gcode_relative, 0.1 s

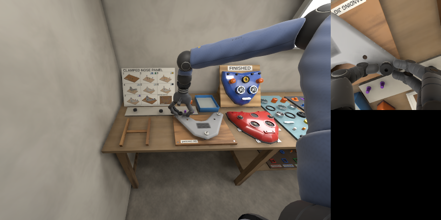R 710 -220 68, 0 0 -100, 57 82 0, 31, tips 0 -28 159, 15 26 160, -15 26 160. Base. Camera 140 -20 598, 76 -13 -64, -17 -99 0

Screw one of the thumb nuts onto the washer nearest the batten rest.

G91 G1 X0.4 Y-0.4 Z0.0 A0.1 B0.0 C10.1 S31.7
